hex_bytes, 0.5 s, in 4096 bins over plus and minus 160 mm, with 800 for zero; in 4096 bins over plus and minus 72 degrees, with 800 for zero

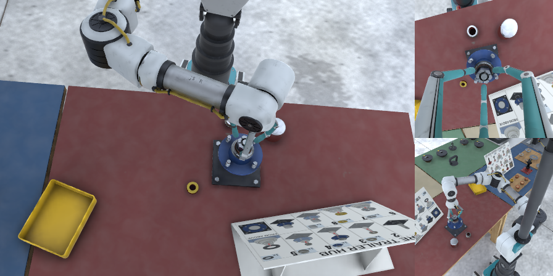R 184 958 422, 0 100 0, 71 0 -70, 49, tips 0 -31 199, 27 15 199, -26 15 199. Base. Camera 1116, 8 91 41, 100 -9 0

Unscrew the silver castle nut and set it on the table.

7FD7F480A8037F0A80B62800800800800800800800800800800800800
